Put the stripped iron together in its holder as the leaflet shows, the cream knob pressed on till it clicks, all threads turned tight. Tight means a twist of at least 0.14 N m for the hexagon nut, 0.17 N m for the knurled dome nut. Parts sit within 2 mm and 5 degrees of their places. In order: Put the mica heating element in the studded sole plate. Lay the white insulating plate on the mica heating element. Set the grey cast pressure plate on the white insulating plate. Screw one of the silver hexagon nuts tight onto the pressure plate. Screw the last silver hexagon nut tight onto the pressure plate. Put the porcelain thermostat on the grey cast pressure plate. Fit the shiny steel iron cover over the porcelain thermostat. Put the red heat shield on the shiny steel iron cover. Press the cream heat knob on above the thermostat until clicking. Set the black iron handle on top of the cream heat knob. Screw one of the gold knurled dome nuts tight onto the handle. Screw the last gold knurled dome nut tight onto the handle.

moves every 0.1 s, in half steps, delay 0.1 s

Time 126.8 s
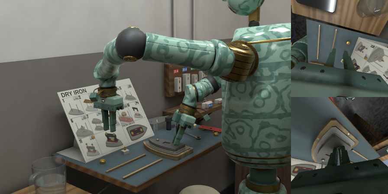C512 R527623588462592494515500401012e577576659 L466599559500600500424500565024e492517497

R503504501500616500500
R503504501500616500500
R504504500500616500500
R503504498499616498500e440444445
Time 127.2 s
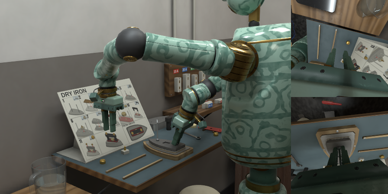C512 R528623589470592525437501423012e570579645 L466599559500600500424500565024e492517497

R503502498499618498500
R505502497500618500500
R505502497500618500500
R505502497500616500500e476462475
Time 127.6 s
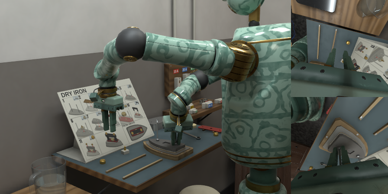C512 R528623589498592539400500495012e558566635 L466599559500600500424500565024e492517497

R504502495500616500500
R503500494500616500500e495486499
R503500494500618500500
R500500493500618500500e505496525
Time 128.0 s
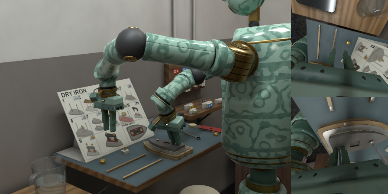C512 R529623589528592528429500571012e555559631 L466599559500600500424500565024e492517497

R500500493500616500500
R498500492500616500500
R498500492500616500500
R496498493500616500500
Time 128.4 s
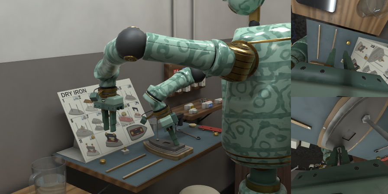C512 R530624588539592498506500600012e556558639 L466599559500600500424500565024e492517497

R494498494500616500500e536510574
R495498496499616498500
R494498497499606498500
R495498499499592498500e529490555
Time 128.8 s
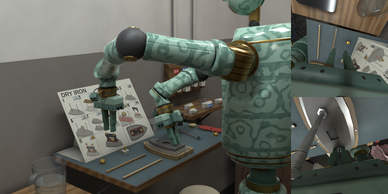C512 R530624587525592470577500563012e563559654 L466599559500600500424500565024e492517497

R495498499500558500500
hold
R497498499500504500500
hold
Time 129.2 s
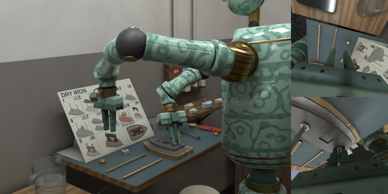C512 R529624587513592463594500534012e567558661 L466599559500600500424500565024e492517497

R500500500500500500500
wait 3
R500500500500500500511
hold
hold
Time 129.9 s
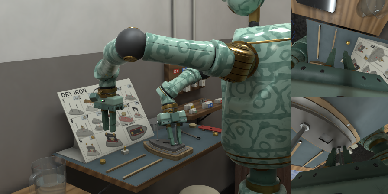C512 R529624587513592463594499533023e567558661 L466599559500600500424500565024e492517497

hold
R502498499500498500500
R502498499501474502500
R500498500499440503500
R500498500499412503500
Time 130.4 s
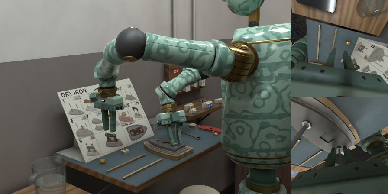C512 R529624587517592465589500545023e567558660 L466599559500600500424500565024e492517497

R503500501500394500500
R504500502500386500500
R504500502501384502500
R502498503499384503500
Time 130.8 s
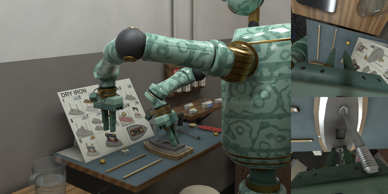C512 R529624587537592486534500594023e559558648 L465599559500600500424500565024e492517497

R502500503501384502500
R501500506501384502500e489508449
R500500504501386502500
R499500503498386501500
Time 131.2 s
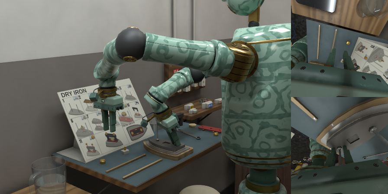C512 R529624588534592518452500588023e555558635 L465599559500600500424500565024e492517497

R499500503498384501500
R498500504501384502500e512530500
R497500502501386502500
R498500501498386501500
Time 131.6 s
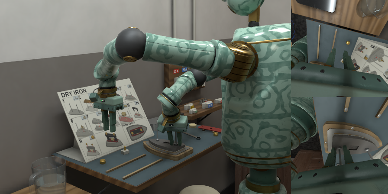C512 R529624589509592538403500523023e556561632 L465599559500600500424500565024e492517497

R497500499498384501500e535556533
R497500499499384503500
R497502499501384502500
R497500499501384502500
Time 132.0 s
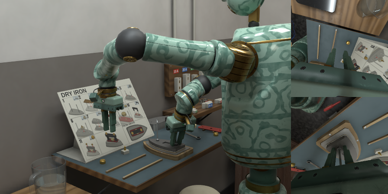C512 R528624588478592532418500443023e563573638 L465599559500600500424500565024e492517497

R496500498501384502500
R498500497498384501500
R500500496498384501500
R498500497499384503500
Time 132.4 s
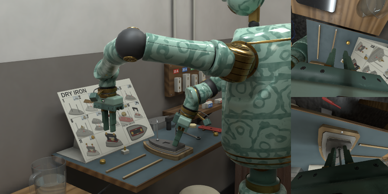C512 R528624588462592505486500401023e573579651 L466599559500600500424500565024e492517497

R498498497499384503500
R501498497499390503500
R501498497498404501486
R501498497498436501500
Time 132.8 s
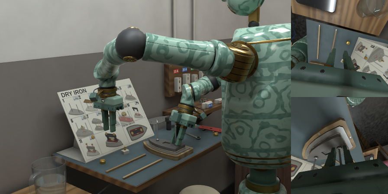C512 R528624587469592477561501421020e578574663 L465599559500600500424500565024e492517497

R499498498498472501500
hold
R500498500500500500496
R498498501500526500500
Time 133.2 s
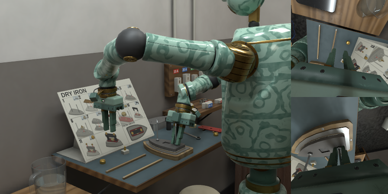C512 R528624587475592470576500435012e579571666 L466599559500600500424500565024e492517497

R498500501502560499500e499518482
R499500503501588497500
R499500503501606497500
R499500503501614497500e475530441
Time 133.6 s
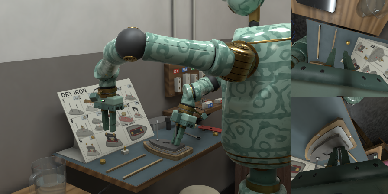C512 R528624588464592485539500408012e578574663 L466599559500600500424500565024e492517497

R501502502500616500500
R501502502500616500500
R503502501502616499500
R503502501502618499500
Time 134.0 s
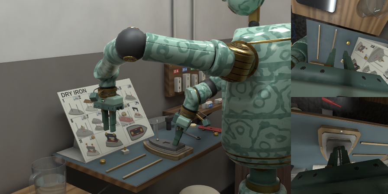C512 R528624589465592516458500409012e572579649 L466599559500600500424500565024e492517497

R504502500500618500500
R503500498500616500500
R503500498500616500500
R505500497500616500500
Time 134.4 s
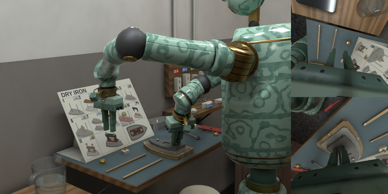C512 R528624589489592537405500470012e562572637 L466599559500600500424500565024e492517497

R505500497502618499500e473456474
R505500497502610499500
R504500495500596500500
R502500496500564500500
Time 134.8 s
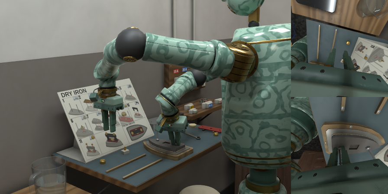C512 R529624589519592535412500548012e556562631 L466599559500600500424500565024e492517497

R501500497500528500500
hold
R501500497500502500500
hold
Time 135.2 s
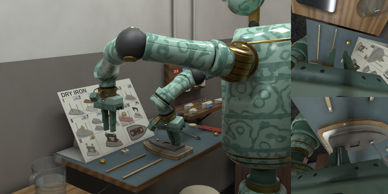C512 R529624589525592530424500565012e555560632 L466599559500600500424500565024e492517497

R501500497500500500490
R501500497500508500500
R501500497499520498500
R501500497499530498500
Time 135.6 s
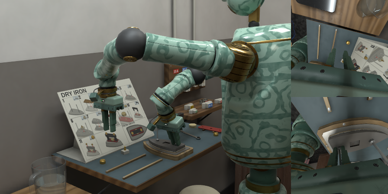C512 R529624589526592529427500568012e555559632 L466599559500600500424500565024e492517497

R501500497500536500500e501502506
R500498496500540500500
R500498496499540498500
R500498496498540501500
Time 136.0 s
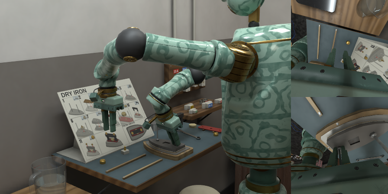C512 R530624589533592521447499585012e555559633 L466599559500600500424500565024e492517497

R500498496498540501500
R500498496499540498500
R500498496499540498500
R500498496500540500500
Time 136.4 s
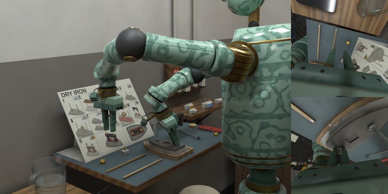C512 R530624588538592511473500596012e555558636 L466599559500600500424500565024e492517497

R498498497500540500500
R498498497498540501500
R498498497498540501500e510508522
R498498497500540500500
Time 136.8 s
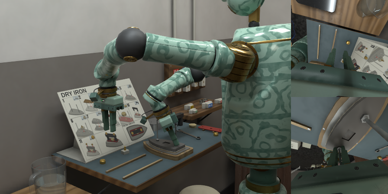C512 R530624588539592500501500600012e556558639 L466599559500600500424500565024e492517497

R498498497499542498500
R498498497499540498500
R498498497498540501500
R498498497498540501500
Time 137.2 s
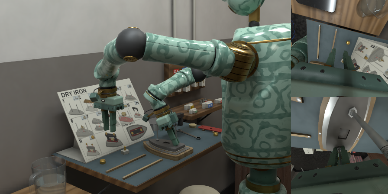C512 R530624588537592489530499596012e558559644 L466599559500600500424500565024e492517497

R498498497500540500500
R498498497500542500500
R498498497500542500500
R500500500500492500500
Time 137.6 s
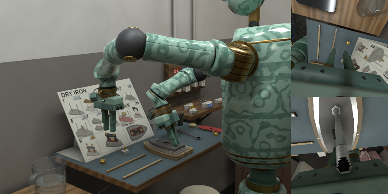C512 R530624587532592479556500583012e561559650 L466599559500600500424500565024e492517497

R500500500500474500500
hold
hold
hold
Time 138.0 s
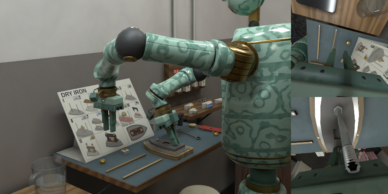C512 R530624588534592481550499587012e560558649 L466599559500600500424500565024e492517497

R499500498498506501500
R499500498498512501500
R499500498498514501500
R499500498498514501500
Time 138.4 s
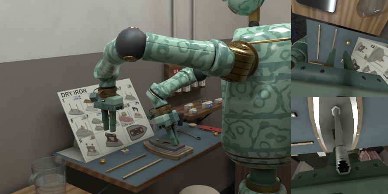C512 R530624587533592479553500585012e561558650 L466599559500600500424500565024e492517497

R502500499500510500500
R502500499500506500500
hold
hold
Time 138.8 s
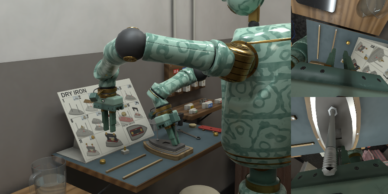C512 R530624587531592478557500582012e561559651 L465599559500600500424500565024e492517497

R502500499500502500512
hold
hold
R500500500
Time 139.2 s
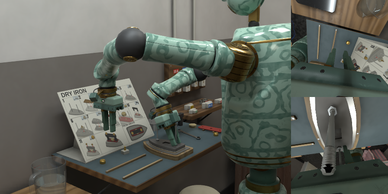C512 R530624587531592477558500581024e561559651 L465599559500600500424500565024e492517497

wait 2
R500478500
R498454504500500500513 L502502503
R479434519502504503500 L508510518
R460430539507510508519 L513522539
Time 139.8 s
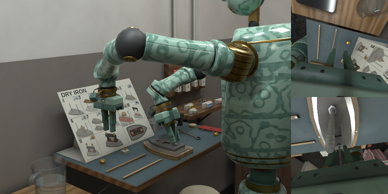C512 R529620588531592477558500581036e561556652 L466599559500600500424500565024e491517497

R467440566509516511500 L519538565
R487456589510518513510 L528550583
R517470601512518512500e552474581 L532556595
R540480604510516510511 L533554596
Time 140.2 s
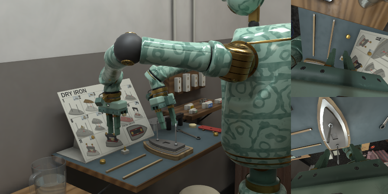C512 R523607600522595480566501575065e563545661 L469607571501600500424501565024e489521509

R552486602510516510500 L531552589
R554488601512516509511 L526548577
R552488602512516509500 L517544550
R552488602512516509511 L509538523
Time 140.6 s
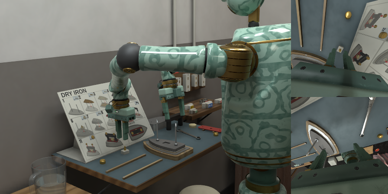C512 R532604622512598485575501566087e579541678 L475618590501600499424501565024e490530527

R552488602514516508500 L500522504
R554486601514516508509
R551488595513516506500
R544490588512514505504
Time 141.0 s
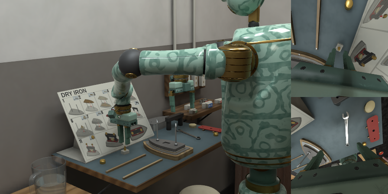C512 R543601643503600493582501557107e599537690 L476623593500600500424500565024e490534531

R534492566509510504500
R523494544506506503500
R513496522
hold
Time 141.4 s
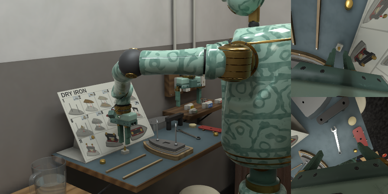C512 R551599657499600499586501551110e613535694 L476623593500600500424500565024e490534531

R500500500502500499500
hold
hold
L502510496
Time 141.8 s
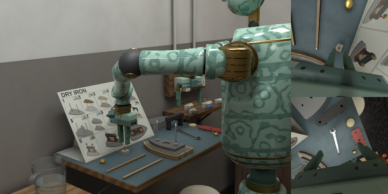C512 R551599658500600500586500550110e613535694 L476623593500600500424500565024e490534531

L502520496
L502528496
L502526499
L502518499
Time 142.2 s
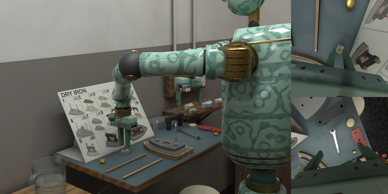C512 R551599658500600500586500550110e613535694 L476627592500600500424500565024e490536531

L500510500
L499504498
hold
hold
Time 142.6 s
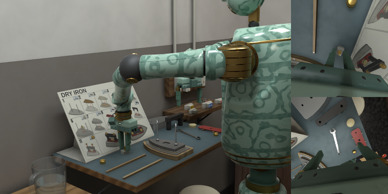C512 R551599658500600500586500550110e613535694 L476630592500600500424500565024e491538531

L500500500500500500476
hold
hold
L502498499
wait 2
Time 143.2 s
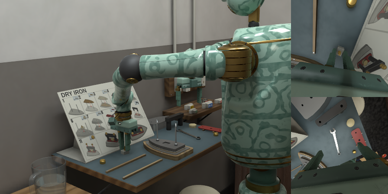C512 R551599658500600500586500550110e613535694 L476630592500600500424500565009e491538531

hold
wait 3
L504476500
L512456497500508500500
L547452489500540500500
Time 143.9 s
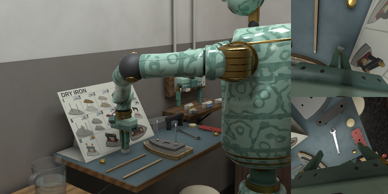C512 R551599658500600500586500550110e613535694 L477627592500600500424500565009e490537531

L583462480500574500500
L603468475500592500500
L609472476499598498500
L609478488499600498500
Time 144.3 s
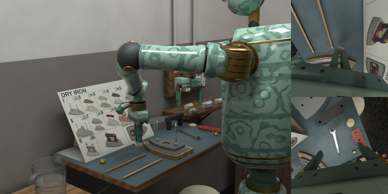C512 R551599658500600500586500550110e613535694 L494619588499600501467499594009e490528526

L604482504499598498500e512464537
L592490530499592498500e519478565
L575498549499580498500
L546514540500552500500
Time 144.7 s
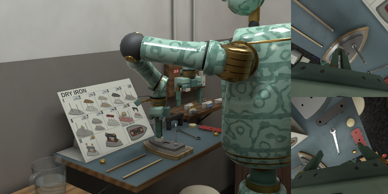C512 R551599658500600500586500550110e613535694 L514616591500600500534500594009e492521533

L523522519500524500500
L507518505502508499500
hold
hold
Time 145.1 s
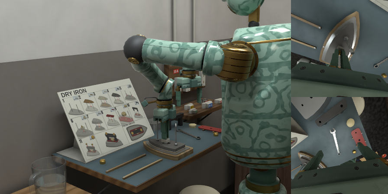C512 R551599658500600500586500550110e613535694 L518620596500600500550500586009e494524541

hold
hold
L499500498
hold
hold
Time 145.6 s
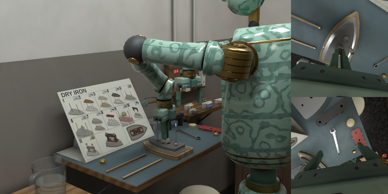C512 R551599658500600500586500550110e613535694 L518620596500600500550500586009e494524541

hold
L503500498498500501500
L505500497498498501500
L505502497498498501500
L505502497498498501500
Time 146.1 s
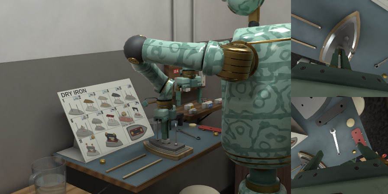C512 R551599658500600500586500550110e613535694 L519620595500600499550500587009e494524541

hold
L502500499
L500502500
hold
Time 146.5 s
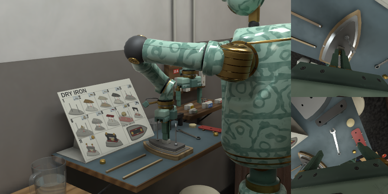C512 R551599658500600500586500550110e613535694 L519620595500600499549501587009e495524542

L502502499
hold
L500500500
hold
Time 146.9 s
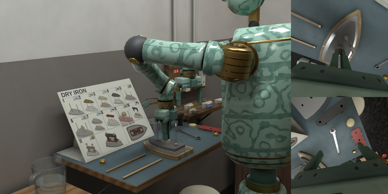C512 R551599658500600500586500550110e613535694 L519620595499600499549501587009e495524542

hold
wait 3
L502498499
L502496499
hold
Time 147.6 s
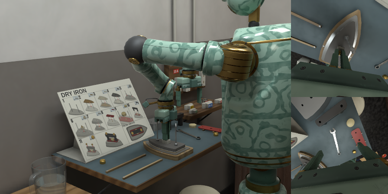C512 R551599658500600500586500550110e613535694 L519620595500600499549501587009e495524542

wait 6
L503500501
hold
hold
L500502500
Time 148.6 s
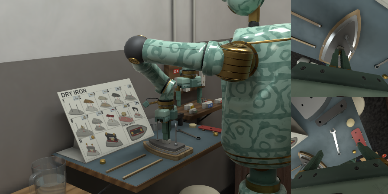C512 R551599658500600500586500550110e613535694 L519620595500600499549501587009e495524542

hold
hold
L502502499
hold
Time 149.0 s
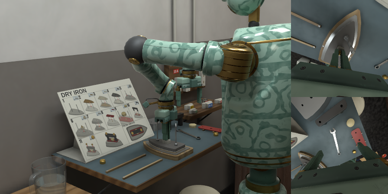C512 R551599658500600500586500550110e613535694 L519621595500600499549501587009e495524542

L502504499
L500506500
hold
hold
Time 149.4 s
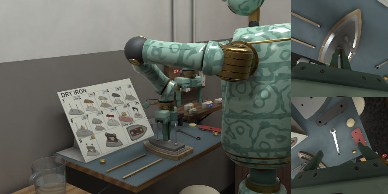C512 R551599658500600500586500550110e613535694 L519622595500600499549501587009e495525543

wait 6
L502500499500500500515
hold
hold
hold
hold
hold
